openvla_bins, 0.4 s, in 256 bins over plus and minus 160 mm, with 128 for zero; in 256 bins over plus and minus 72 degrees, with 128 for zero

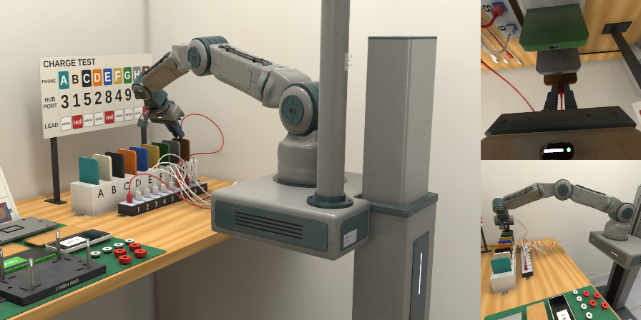R -203 -86 2081, 38 63 68, -82 -11 56, 11. Base. Camera 503, 0 -98 -20

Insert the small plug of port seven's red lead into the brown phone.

128 128 128 128 128 128 49 128 128 128
